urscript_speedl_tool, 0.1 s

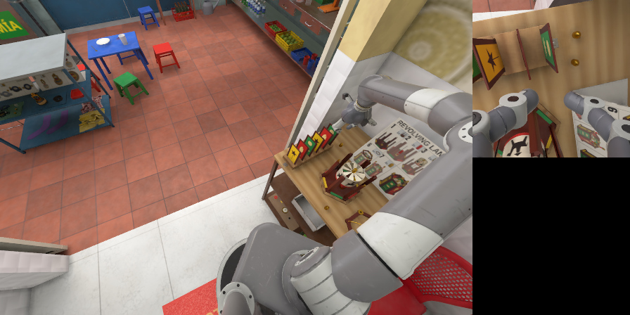R 527 704 589, 14 97 17, 95 -18 26, 28, tips 0 -27 175, 30 124 158, 0 25 178, -30 124 157. Base. Camera 924, 0 86 51, 100 1 0

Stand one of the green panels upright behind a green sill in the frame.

speedl(in_tool([0.146, 0.026, 0.051, 0.25, -0.26, -0.63]), a=5)
rq_move(207)
set_thumb([0.000, 0.000, 0.000])
set_index([0.000, 0.000, 0.000])
set_middle([0.000, 0.000, 0.000])
set_ring([0.000, 0.000, 0.000])
set_base([0.000, 0.000, 0.00])
